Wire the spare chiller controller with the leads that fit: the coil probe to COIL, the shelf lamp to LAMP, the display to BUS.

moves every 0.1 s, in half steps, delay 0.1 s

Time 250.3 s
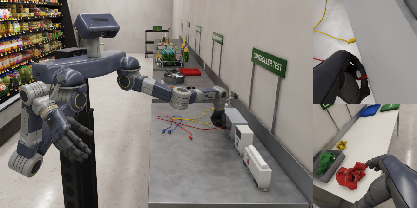C518 R450598459576563516512511401096t515488623i521606624m504606625r487607622l472604602e384636497 L601669659525589463513459410000t514463606i519443608m507455562r490457555l478458550e531606604

L510498499
L506500502500500500500t505481488i504519487
L503500502t501493496i501507496
L501500503t500501500i500499500
L501502503t500502500i500498500
Lt500503501i500497500
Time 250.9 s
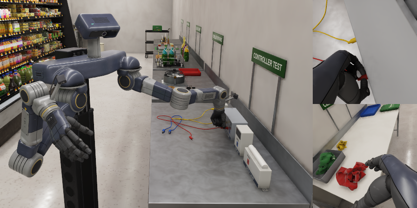C518 R450598459576563516511511401096t515488623i521606624m504606625r487607622l472604602e384636497 L601668659525590463514459410000t514464606i518442608m507455562r490457555l478458550e531606604

L499502502499500502500t500504500i499496500
Lt502507502i499493500m500501505r500502504l501502502
Lt503507501i499495500m500502507r500501503l501502505
Lt503502500i500498499m500501508r500502507
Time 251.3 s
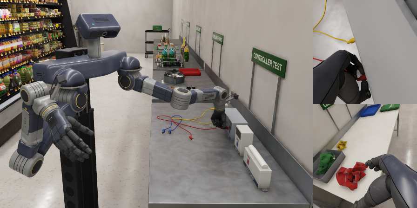C518 R450598459576563516511511401096t515488623i521606624m504606625r487607622l472604602e384636497 L602669659524590463514459410007t514469606i518437608m507455563r490457556l478459551e532606604

Lm500500506r500501504l500501506
Lm500500505
L497498501r500500502l500501504
Lr500500502
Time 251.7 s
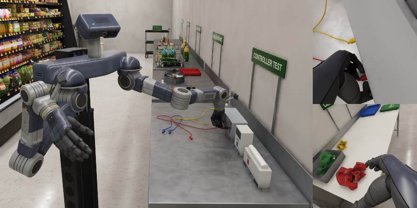C518 R450598459576563516511511401096t515488623i521606624m504606625r487607622l472604602e383636497 L601669659524590463514459410010t517471606i518435607m507456572r490459562l478461557e531606604

Lr500500502
L497500501r500500502
Lr500500502
hold
L496486507
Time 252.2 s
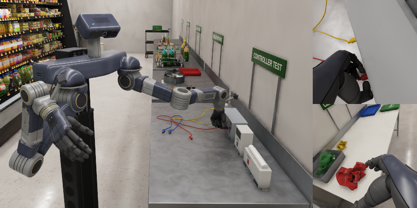C518 R450598459576563516511511401096t515488623i521606624m504606625r487607622l472604602e383636497 L601669659524590463514459410010t517471606i518435607m507457574r490459565l478461560e531606604

L491466513
L476450515503506499500
L455444514506518499500e486478470
L436452507509530496500e472482451
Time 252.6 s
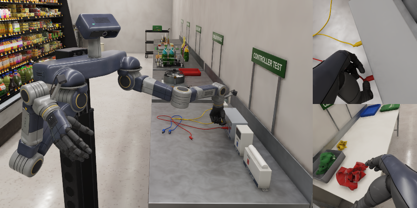C518 R450598459576563516511511401096t515488623i521606624m504606625r487607622l472604602e383636497 L599662661524590463512460409010t517471606i518435607m507457574r490459566l478461560e531603602

L419470496513540494500e459494441
L416484487513546494500e454502442
L420492487514550492500e454506449
L428498490513550491500
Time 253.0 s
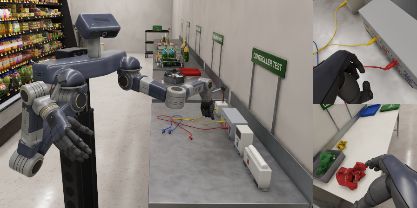C518 R450598459576563516511511401096t515488623i521606624m504606625r487607622l472604602e383636497 L582655660517592465484468407010t517471606i518435607m507457574r490459566l478461560e523601590

L434502491511548490500
L439504492510548488500
L443508490510550488500
L447510490508550488500
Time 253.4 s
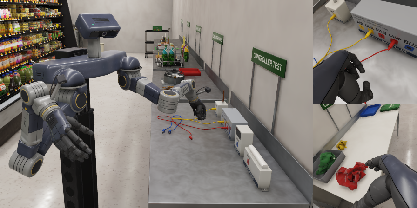C518 R450598459576563516511511401096t515488623i521606624m504606625r487607622l472604602e383636497 L567655658513594468448479417010t517471606i518435607m507457574r490459566l478461560e515604583

L452510490506550487500
L453512492504550483500
L453512492502548482500e511534524
L457514489502546485500e513530525
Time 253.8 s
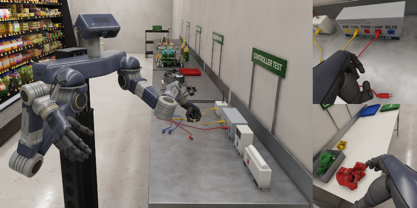C518 R450598459576563516511511401096t515488623i521606624m504606625r487607622l472604602e383636497 L556657655511594469419491442010t517471606i518435607m507457574r490459566l478461560e513612584

L464524486500540488500
L475532487498528492500
L490534489499514494500
L498526492
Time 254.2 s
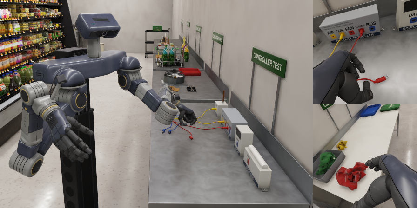C518 R450598459576563516511511401096t515488623i521606624m504606625r487607622l472604602e384636497 L548662651511594467405500468010t517471606i518435607m507457574r490459566l478461560e514620588

L499512497
hold
hold
hold
hold
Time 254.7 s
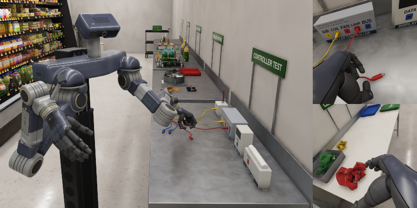C518 R450598459576563516511511401096t515488623i521606624m504606625r487607622l472604602e384636497 L548666650511593466405500470010t517471606i518435607m507457574r490459566l478461560e512621588

L501500503
hold
L501500503
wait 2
L508520495
L514538490499500502500
L513544487
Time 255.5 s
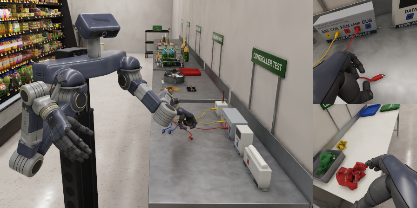C518 R450598459576563516511511401096t515488623i521606624m504606625r487607622l472604602e384636497 L549668650511593466405500470010t517471606i518435607m507457574r490459566l478461560e512621587

L511544486e486498489
L506536490
L503526492
L499514497
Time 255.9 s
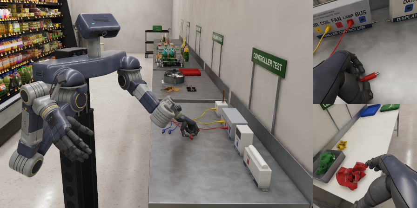C518 R450598459576563516511511401096t515488623i521606624m504606625r487607622l472604602e384636497 L552677646511593466405500470010t517471606i518435607m507457574r490459566l478461560e509622585

hold
hold
Lt500496500i500504500
L501500503t500495500
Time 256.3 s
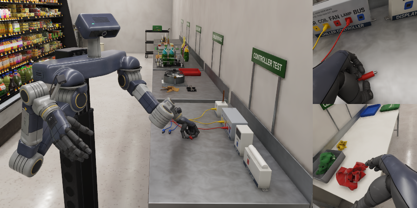C518 R450598459576563516511511401096t515488623i521606624m504606625r487607622l472604602e384636497 L552679646511593466405500469009t517471606i518435607m507457574r490459566l478461560e508622585

Li500504500
Li501505500
hold
Lt500499500i501505500
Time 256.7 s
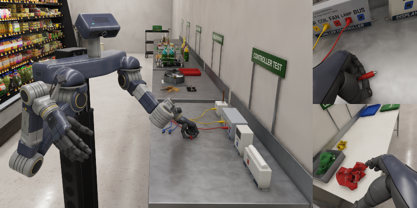C518 R450598459576563516511511401096t515488623i521606624m504606625r487607622l472604602e384636497 L552679646511593466405500469002t518466606i518441608m507457574r490459566l478461560e508622585

Lt500499499i500503499
Lt501491495i501509494m500500498r500500498l501499498
Lt502484490i503514489m500500497r500500497
Lt502483490i503515489m500500497l501499497
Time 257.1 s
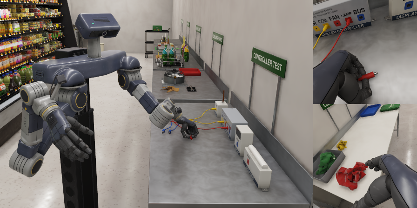C518 R450598459576563516511511401096t515488623i521606624m504606625r487607622l472604602e384636497 L552679646511593466405500469000t518465605i519443607m507457573r490459565l479461559e508622585

Lt503482490i504517490m500500497r500500497
Lt502486493i503513493m500500497r500500497l501500498
Lt501491496i501509496m500500497l500500498
Lt501493497i501507497m500500497r500500497l500500498
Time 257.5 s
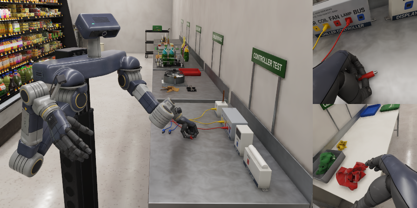C518 R450598459576563516511511401096t515488623i521606624m504606625r487607622l472604602e384636497 L552679646511593466405500469000t518464605i519444607m507457569r490459561l479460556e508622585

Lm500500497l500500498
Lm500500497r500499497l500499498
hold
L499496502t501491496i502509495m500499498r499499498l500499498
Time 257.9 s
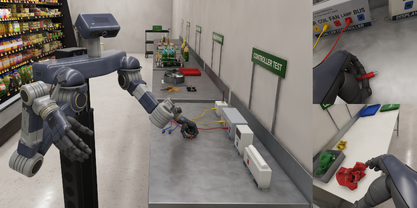C518 R450598459576563516511511401096t515488623i521606624m504606625r487607622l472604602e384636497 L552679646511593466405500469000t518465606i519443608m507456565r491459558l479460553e508622585

L499472502t501489495i502510494r499499498
L501446498500498500500t501488494i502512493
L504430483498492506500m500499499r500499499l500499499
L510426462496484514500r500499499e480428454
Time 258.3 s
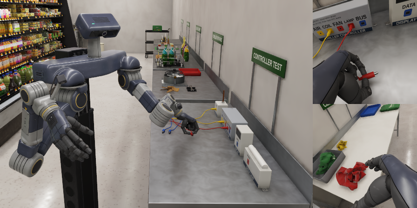C518 R450598459576563516511511401096t515488623i521606624m504606625r487607622l472604602e384636497 L552671645510594466405499468000t517465606i522444608m507455563r490458556l478459552e508620584

L519450434495472523500t503486493i497512493e448406436
L524480411492462531500t505484491i497513492
L526492400488458533500t506481488i498516489
L526496400487458532500t506479486i503519486
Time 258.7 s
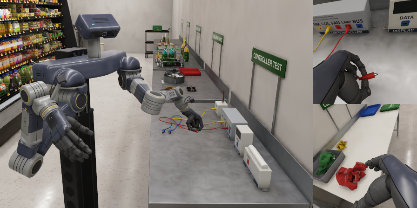C518 R450598459576563516511511401096t515488623i521606624m504606625r487607622l472604602e383636496 L556661628501592462417479448000t517465606i519444608m507455563r490457556l478458551e498601571

L526496403483458530500t504477484i505520484
L527498406480456528500t504475482i506522482
L525500405478456527500t503475483
L524502404475456524500
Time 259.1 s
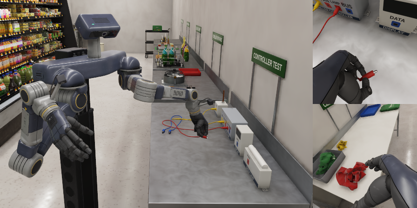C518 R450598459576563516511511401096t515488623i521606624m504606625r487607622l472604602e383636496 L562660605495586449445455429000t519464606i519444608m507455563r490457556l478458551e489586568

L522504402473456521500
L521504404469456518500t503477485i505521484e513482506
L521506404467458515500t503479487i505520486e515482507
L522508405466458512500t503479486i505520485e511492505
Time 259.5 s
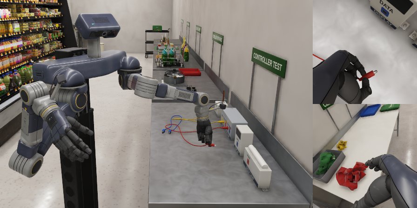C518 R450598459576563516511511401096t515488623i521606624m504606625r487607622l472604602e383636497 L568661582503573431478434429000t518464606i519444608m507455563r490457556l478458551e490582568

L522510405466456509500t503481488i504518487e508502503
L527512408468458506500t503479486i505520485e506504502
L542518427475468503500t503477484i505522483e520516506
L556524450480476502500t504476483i506523482e537528512
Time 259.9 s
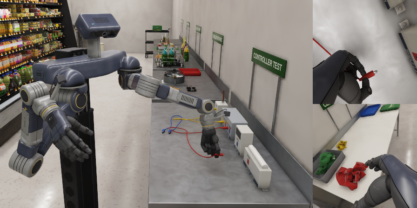C518 R450598459576563516511511401096t515488623i521606624m504606625r487607622l472604602e383636497 L575663560522555420502417444000t518464606i519444608m507455563r490457556l478458551e492582569

L553524477488486500500e542528515
L540518497t503476483
L521508504t502477485i505521484
Lt502481488i504518487m500500499r500499499l500500499
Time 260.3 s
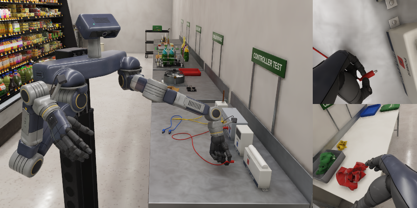C518 R451598459576563516511511401096t515488623i521606624m504606625r487607622l472604602e383636497 L585668555529550418507414450000t519464606i519444608m507455563r490457556l478458551e500587572

Lt502485492i503515490m500499498r500499498l500499498
Lt501489494i502512493r500499499l500499499
Lm499500500
Li501512492m500501501r500500501l500501501
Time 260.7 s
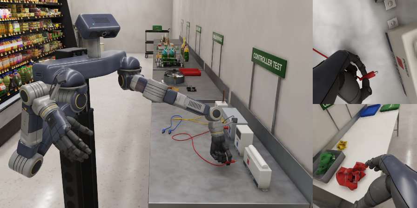C518 R450598459576563516511511401096t515488623i521606624m504606625r487607622l472604602e383636497 L586668555529550418507414450000t518464606i522444608m507454561r490456554l478457550e500587572

hold
hold
hold
L524500503500502504500
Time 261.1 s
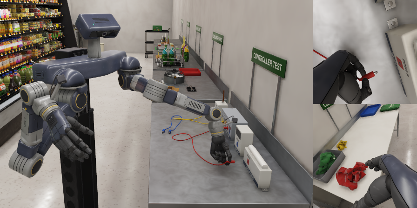C518 R450598459576563516511511401096t515488623i521606624m504606625r487607622l472604602e383636497 L586668555529550418507414450000t518465606i519444608m507455562r490457555l477458550e500587572

L547500504499504509500
L552502507501506510500
L543500506500504507500
L530498505500502504500
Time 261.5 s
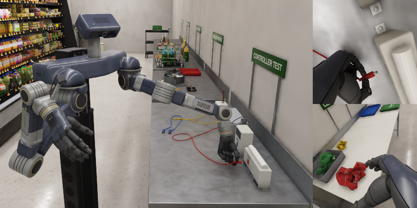C518 R451598459576563516511511401096t515488623i521606624m504606625r487607622l472604602e383636497 L595668555524551418510414449000t518465606i519444608m507455562r490457555l477458550e510591577

L519498503
L515498502
L512498503
hold
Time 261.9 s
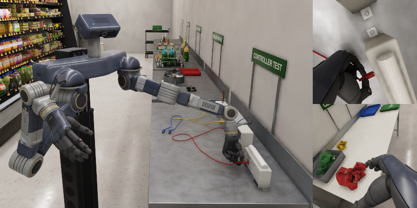C518 R450598459576563516511511401096t515488623i521606624m504606625r487607622l472604602e383636497 L599668555522552417511414449000t517464606i519444608m507455562r490457555l477458550e515593582

Lt504485492i503514491m500500501l501500500
L508500503t504483491i504516489
Lt504481489i504518487
Lt505478487i505520485
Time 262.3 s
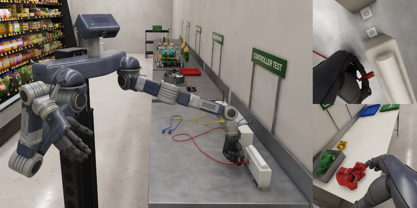C518 R450598459576563516511511401096t515488623i521606624m504606625r487607622l472604602e383636497 L599668555522552417511414450000t517464606i519444608m507455563r490457555l478458550e516593582

Lt505476485i506522483
Lt505475483i506523481
hold
hold
L497498505
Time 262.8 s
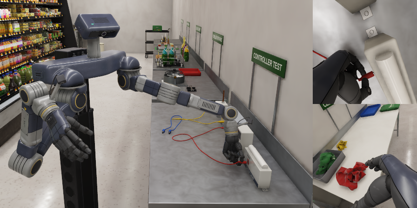C518 R450598459576563516511511401096t515488623i521606624m504606625r487607622l472604602e383636496 L599668555522552417511414450000t517464606i518444608m507455563r490457555l478458550e516593582

L487498506e488486490
L485500502t505476484i506523482
Lt503480488i505520486m500500499
Lt503484491i504516489m500499498r499499499l500499499
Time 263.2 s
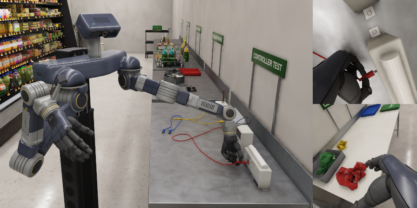C518 R451598459576563516512511401096t515488623i521606624m504606625r487607622l472604602e384636497 L597668556523552417511414450000t519464606i519444608m507455563r490457555l478458550e514591581

Lt502489494i503512492
hold
Lt501489494m500501501r500501500l501501501
hold
